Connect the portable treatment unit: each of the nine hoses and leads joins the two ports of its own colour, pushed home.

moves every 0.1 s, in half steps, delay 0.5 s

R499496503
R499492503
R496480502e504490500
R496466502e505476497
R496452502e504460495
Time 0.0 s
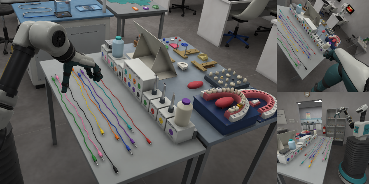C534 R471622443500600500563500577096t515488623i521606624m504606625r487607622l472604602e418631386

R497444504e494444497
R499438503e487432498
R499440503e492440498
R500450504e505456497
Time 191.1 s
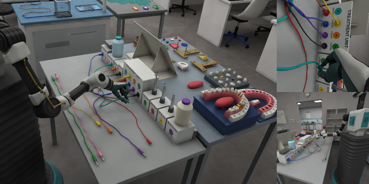C534 R512730573564572472538502592001t515536624i516559626m506545562r490543556l478542550e422699504

R475460589504460498500
R476472586501460497500
R475484584501460497500
R474498582501460497500
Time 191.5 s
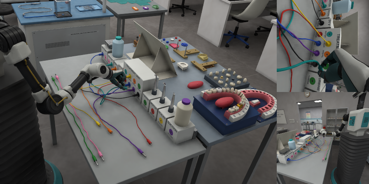C534 R507720592568572492511501599001t515536624i516559626m506545562r490543556l478542550e423699511

R473514576499460498500
R475528568499464498500
R480536559500468500500
R485538544499474503500
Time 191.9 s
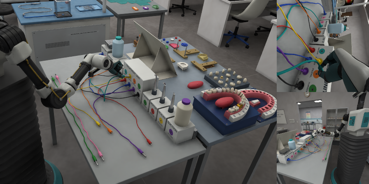C534 R502713611569571513482499598001t515536624i516559626m506545562r490543556l478542550e425699523

R494532531499484503500
R497522515500492500500
R498508505t503518493i503482493
Rt502511496i502488496
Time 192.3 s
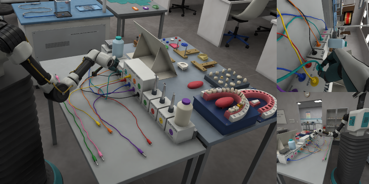C534 R497717627564570531457500590001t515536624i516559626m506545562r490543556l478542550e425698535

R497494499500500500500t502512496
R497496499
hold
hold
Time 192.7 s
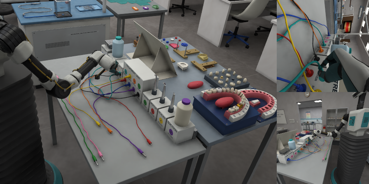C534 R496724633560571537447500585001t515536624i516559626m506545562r490543556l478542550e426697541

R501496502500506500500
R506494503500514500500
R506494506500512500500
R505494504
R504496503
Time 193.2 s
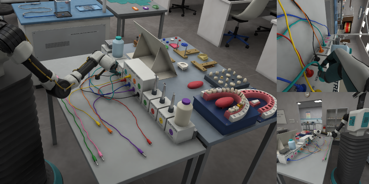C534 R496724633560571537447500585002t515535624i516559626m506545562r490543556l478542550e426696541

R504498503
R504496503
R502496504
R503496501
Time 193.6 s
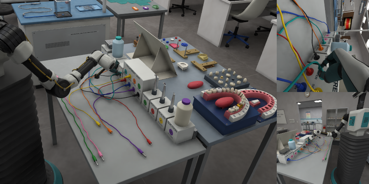C534 R497724634562571533453500588002t515535624i516559626m506545562r490543556l478542550e425696543

R501496502
R501496502
hold
R497496499
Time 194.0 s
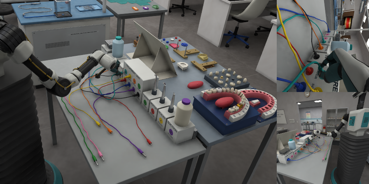C534 R499724635562571533453500588002t515535624i516559626m506545562r490543556l478542550e426696544

hold
hold
hold
hold
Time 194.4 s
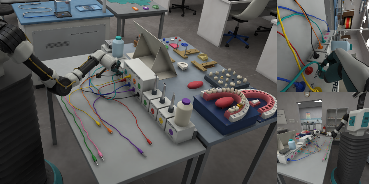C534 R500724635562571533453500588002t515535624i516559626m506545562r490543556l478542550e426695545

R496496497
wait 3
R504494503t503516495i502486495m500500501l500500501
R507494505500498500500t504520493i503482493
R510494506500496500500
R512496505500496500500t503522492i504480492
